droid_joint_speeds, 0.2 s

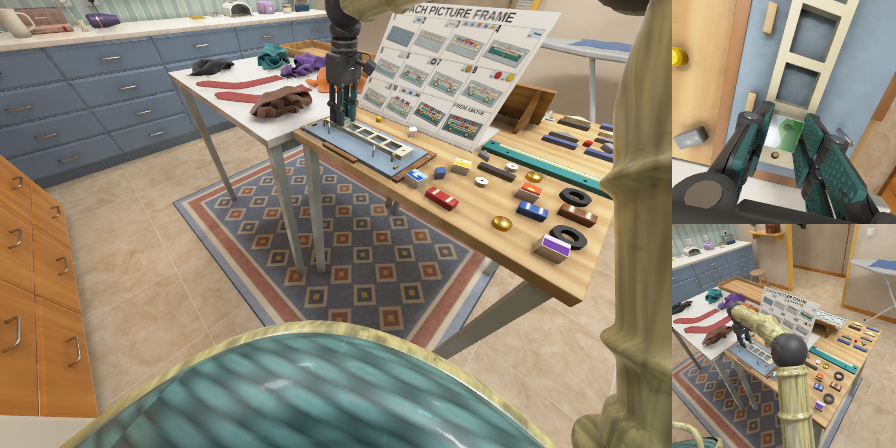R joints 133 -10 52 67 -30 -77 -12, 737 268 865, 0 0 -100, -91 42 0, 32. Torso joints 286. Base. Camera 110 30 1135, 62 25 -74, 38 -92 0

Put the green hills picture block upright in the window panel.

[0.00, 0.01, 0.01, 0.01, -0.01, 0.01, -0.04, 0.63, 0.000, 0.000, 0.000, 0.00]
